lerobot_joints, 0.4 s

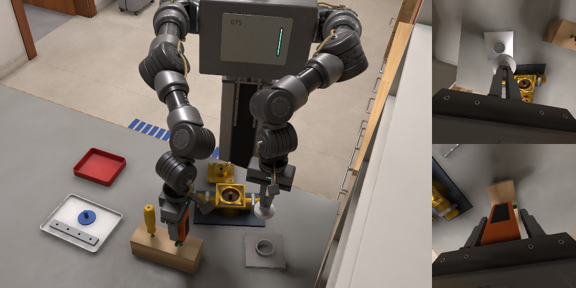R joints 100 -1 -134 41 -66 40 -120, 688 -164 158, 0 1 -100, 97 -23 0, 64. L joints 109 -5 -121 58 -72 33 -40, 628 56 223, 0 0 -100, -21 -98 0, 8. Torso joints 749. Base. Camera 1359 -41 1094, -73 -4 -69, -9 100 3
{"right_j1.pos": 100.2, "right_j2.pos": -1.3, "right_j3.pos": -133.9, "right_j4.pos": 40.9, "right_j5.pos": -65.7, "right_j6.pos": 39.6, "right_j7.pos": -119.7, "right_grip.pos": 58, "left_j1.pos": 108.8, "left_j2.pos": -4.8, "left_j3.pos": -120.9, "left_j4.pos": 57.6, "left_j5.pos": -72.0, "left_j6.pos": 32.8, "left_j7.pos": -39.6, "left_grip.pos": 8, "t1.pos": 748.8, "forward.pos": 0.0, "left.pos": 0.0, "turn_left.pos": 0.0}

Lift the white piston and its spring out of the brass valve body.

{"right_j1.pos": 104.4, "right_j2.pos": -1.4, "right_j3.pos": -134.5, "right_j4.pos": 42.0, "right_j5.pos": -68.0, "right_j6.pos": 42.6, "right_j7.pos": -120.4, "right_grip.pos": 58, "left_j1.pos": 108.8, "left_j2.pos": -4.6, "left_j3.pos": -120.8, "left_j4.pos": 57.8, "left_j5.pos": -72.0, "left_j6.pos": 32.7, "left_j7.pos": -39.5, "left_grip.pos": 0, "t1.pos": 748.9, "forward.pos": -0.1, "left.pos": 0.0, "turn_left.pos": 0.0}
